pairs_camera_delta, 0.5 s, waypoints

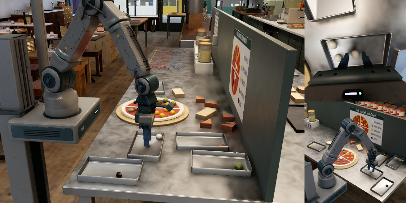R -18 149 1162, 1 94 34, -14 33 -93, 40. Base. Camera 564, 0 -94 -34

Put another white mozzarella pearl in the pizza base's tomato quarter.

position x=+0 y=+6 z=+2 rotation rx=+0.1 ry=+0.0 rz=-0.1 | base forward=+0 left=+0 turn_left=+0.0
